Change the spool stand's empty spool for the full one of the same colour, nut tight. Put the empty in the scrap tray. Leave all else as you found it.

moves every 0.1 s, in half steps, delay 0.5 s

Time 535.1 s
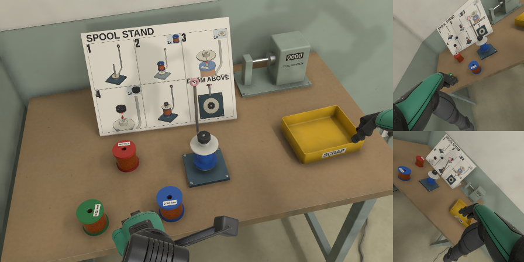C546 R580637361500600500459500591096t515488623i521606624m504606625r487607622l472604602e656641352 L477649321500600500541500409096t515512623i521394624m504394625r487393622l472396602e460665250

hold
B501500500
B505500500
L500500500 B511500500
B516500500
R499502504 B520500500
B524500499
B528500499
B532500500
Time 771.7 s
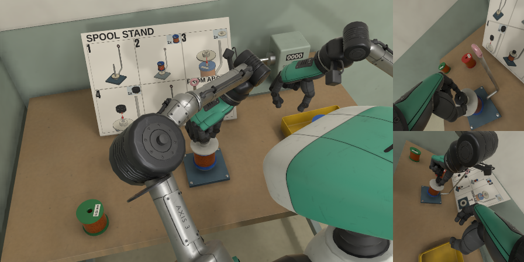C546 R551656421500600500410500544037t515521624i524573625m506573626r490540566l478539560e642655401 L497667407499600500597501524016t516474624i515431625m506456569r490459562l478460556e476607343

Lt496482497i505517496
Lt497482497i503518495
Lt500482497
Lt502483497i497517495
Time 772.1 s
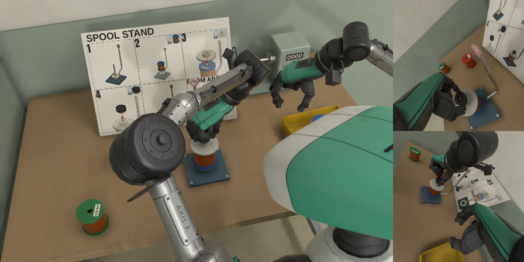C546 R551656421500600500410500544037t515521624i524573625m506573626r490540566l478539560e642655401 L497667407499600500597501524015t514474624i517432626m506456569r490459562l478460556e476607343

Lt496499500i503503500
Lt495502500i504500500
Lt497503500i503499499
Lt503506500i497495499
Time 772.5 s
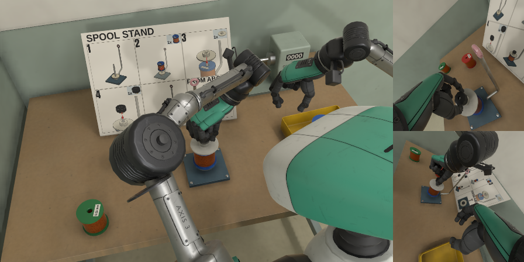C546 R551656421500600500410500544037t515521624i524573625m506573626r490540566l478539560e642655401 L497667407499600500597501524010t504470624i527435626m506456569r490459562l478460556e476607343

Lt511509500i489492500
Lt517508500i484492500
Lt515504500i485497500
Lt509498499i492503499
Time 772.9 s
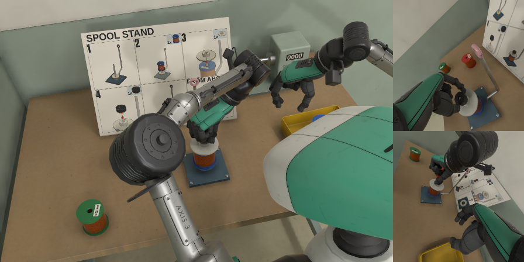C546 R551656421500600500410500544037t515521624i524573625m506573626r490540566l478539560e642655401 L497667407499600500597501524006t498468624i532438626m506456569r490459562l478460556e476607343

Lt503490498i498511498
Lt501485497i501515497
Lt498486497i502515497
Lt498487497i503515497
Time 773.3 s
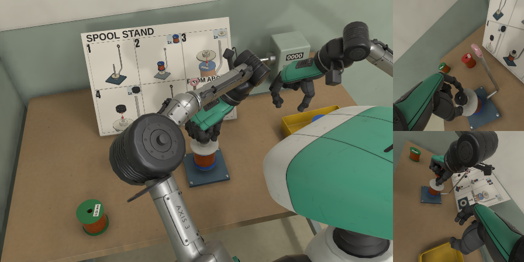C546 R551656421500600500410500544037t515521624i524573625m506573626r490540566l478539560e642655401 L497667407499600500597501524018t508476624i523430625m506456569r490459562l478460556e476607343

Lt497486497i504515497
Lt496485497i505515496
Lt495484497i505516496
Lt496483497i505517496
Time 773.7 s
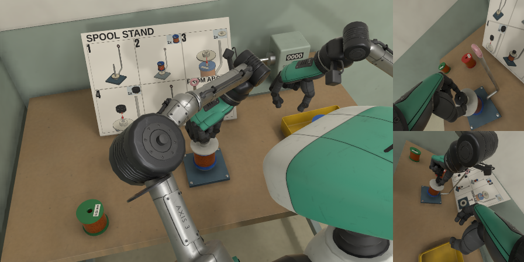C546 R551656421500600500410500544037t515521624i524573625m506573626r490540566l478539560e642655401 L497667407499600500597501524015t516474624i515432625m506456569r490459562l478460556e476607343

Lt497482497i503517496
Lt499482497i501518495
Lt501482497
Lt496497500i503504499
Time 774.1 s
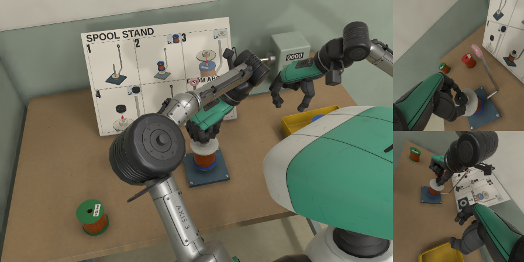C546 R551656421500600500410500544037t515521624i524573625m506573626r490540566l478539560e642655401 L497667407499600500597501524014t512473624i519433626m506456569r490459562l478460556e476607343

Lt496501500i504501499
Lt496502500i504500500
Lt500505500i500497500
Lt507508500i492493500
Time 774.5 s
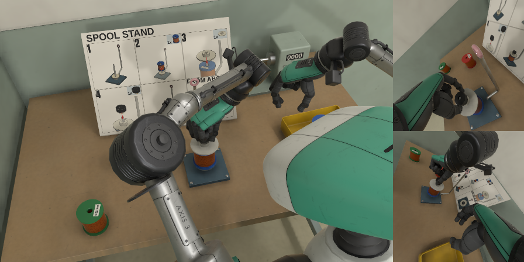C546 R551656421500600500410500544037t515521624i524573625m506573626r490540566l478539560e642655401 L497667407499600500597501524009t503469624i528436626m506456569r490459562l478460556e476607343

Lt515509500i485492500
Lt517507500i483494500
Lt512501500i489500500
Lt506493499i496508499
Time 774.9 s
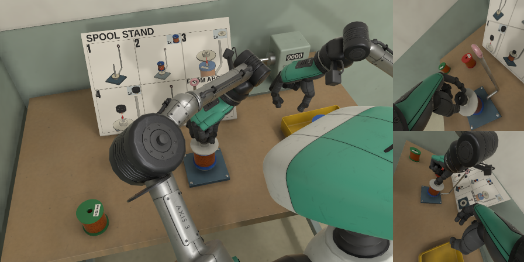C546 R551656421500600500410500544037t515521624i524573625m506573626r490540566l478539560e642655401 L497667407499600500597501524006t498468624i533438625m506456569r490459562l478460556e476607343

Lt502486497i501514497
Lt501485497i502516497
Lt497486497
Li503515496
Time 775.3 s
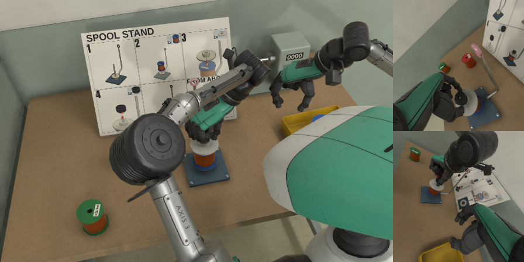C546 R551656421500600500410500544037t515521624i524573625m506573626r490540566l478539560e642655401 L497667407499600500597501524020t511477624i519429626m506456569r490459562l478460556e476607343

Lt496486497i505515496
Lt495485497i505516496
Lt495483497i505516496
Lt496482497i504517495
Lt498482497i503518495
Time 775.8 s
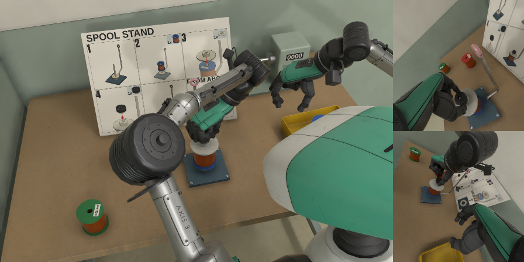C546 R551656421500600500410500544037t515521624i524573625m506573626r490540566l478539560e642655401 L497667407499600500597501524015t516474624i515432626m506456569r490459562l478460556e476607343

Lt500482497
Li497517496
Lt496499500i503502500
Lt495502500i504500499
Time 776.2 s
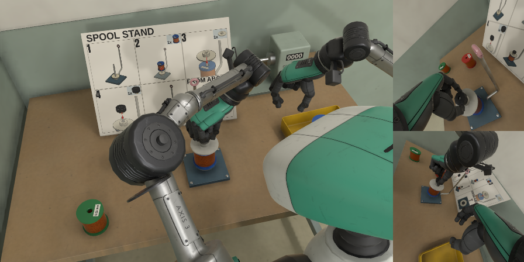C546 R551656421500600500410500544037t515521624i524573625m506573626r490540566l478539560e642655401 L497667407499600500597501524013t509473624i521433626m506456569r490459562l478460556e476607343

Lt497504500i502498499
Lt504507500i495494500
Lt513509500i488492500
Lt518508500i483493500
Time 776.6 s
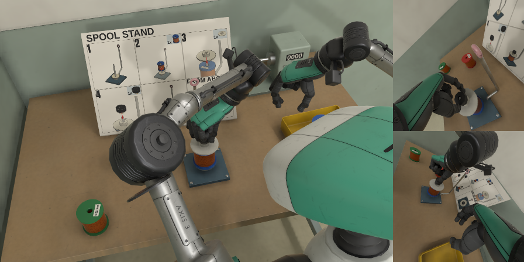C546 R551656421500600500410500544037t515521624i524573625m506573626r490540566l478539560e642655401 L497667407499600500597501524005t501467624i530438626m506456569r490459562l478460556e476607343

Lt515504500i487498500
Lt508496499i494505499
L500500500t503488498i500512498
Lt501484497i502516497
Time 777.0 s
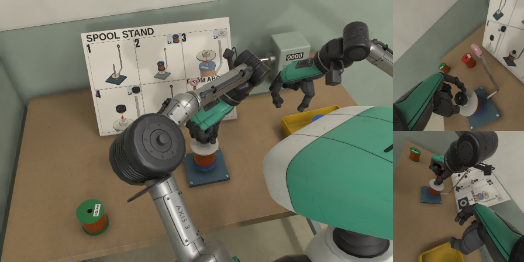C546 R551656421500600500410500544037t515521624i524573625m506573626r490540566l478539560e642655401 L497667407499600500597501524010t498470624i532435625m506456569r490459562l478460556e476607343

Lt497486497
hold
Lt496486497i503515496
Lt496485497i505515496
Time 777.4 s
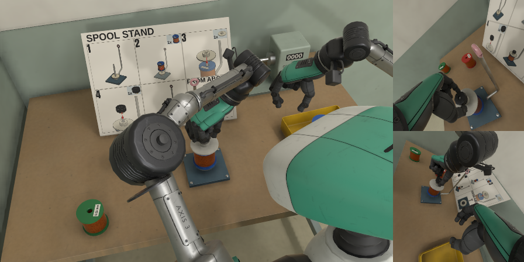C546 R551656421500600500410500544037t515521624i524573625m506573626r490540566l478539560e642655401 L497667407499600500597501524019t517476624i515430625m506456569r490459562l478460556e476607343

Lt495484497i506516496
Lt495483497i505517496
Lt497482497i503518495
Lt499482497i501518495
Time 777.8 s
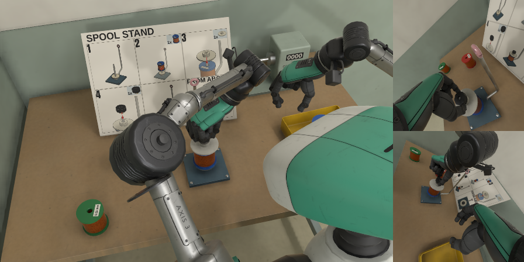C546 R551656421500600500410500544037t515521624i524573625m506573626r490540566l478539560e642655401 L497667407499600500597501524015t515474624i515432626m506456569r490459562l478460556e476607343

hold
Lt496498500i502503500
Lt495501500i503500500
Lt496503500i503499500
